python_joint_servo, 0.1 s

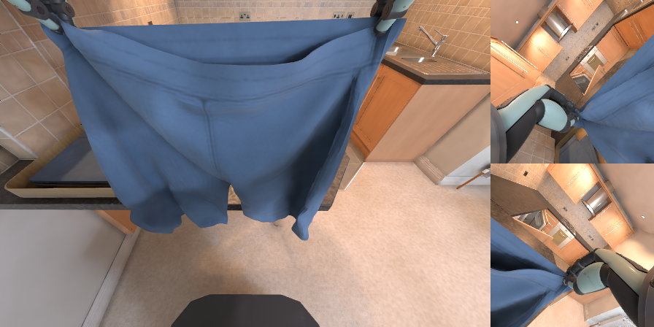R joints 155 73 -83 118 -124 124 -138, 364 -142 1341, 26 -6 -96, 94 -20 27, 0, tips 16 39 102, 19 47 106, 6 43 104. L joints 130 84 -55 120 141 -126 112, 364 195 1341, 26 0 -96, -96 0 -26, 0, tips 11 -40 101, 19 -47 105, 3 -46 104. Torso joints 238. Base. Head 0 39. Camera 146 0 1363, 69 0 -73, 0 -100 0
right.servo_j([2.705, 1.271, -1.457, 2.052, -2.166, 2.158, -2.412])
right.gripper.move(0.000)
right.move_thumb(0.016, 0.039, 0.102)
right.move_index(0.019, 0.047, 0.106)
right.move_middle(0.006, 0.043, 0.104)
left.servo_j([2.274, 1.466, -0.955, 2.102, 2.465, -2.201, 1.960])
left.gripper.move(0.000)
left.move_thumb(0.011, -0.040, 0.101)
left.move_index(0.019, -0.047, 0.105)
left.move_middle(0.003, -0.046, 0.104)
torso.move(0.238)
base.move(0.000, 0.000, 0.000)
head.move(0.002, 0.680)

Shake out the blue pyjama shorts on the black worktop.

right.servo_j([2.697, 1.272, -1.454, 2.065, -2.165, 2.154, -2.399])
right.move_thumb(0.018, 0.068, 0.083)
right.move_index(0.015, 0.022, 0.091)
right.move_middle(0.004, 0.035, 0.099)
left.servo_j([2.268, 1.471, -0.955, 2.113, 2.460, -2.194, 1.961])
left.move_thumb(0.017, -0.066, 0.084)
left.move_index(0.016, -0.023, 0.092)
left.move_middle(0.004, -0.037, 0.099)
